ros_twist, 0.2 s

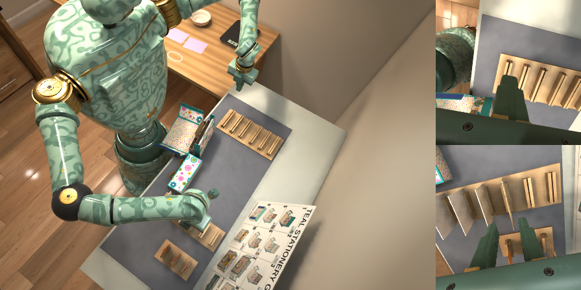R 546 -263 964, -3 1 -100, 100 0 -3, 28. L 389 283 996, -1 0 -100, 100 0 -1, 0. Base. Camera 667 -402 1875, -20 41 -89, 83 55 7

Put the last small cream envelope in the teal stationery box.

right_twist: {linear: {x: -0.001, y: 0.002, z: -0.008}, angular: {x: 0.00, y: 0.00, z: 0.00}}
right_gripper: {position: 0.028}
left_twist: {linear: {x: 0.000, y: 0.000, z: 0.000}, angular: {x: 0.00, y: 0.00, z: 0.00}}
left_gripper: {position: 0.000}
cmd_vel: {linear: {x: 0.000, y: 0.000}, angular: {z: 0.00}}
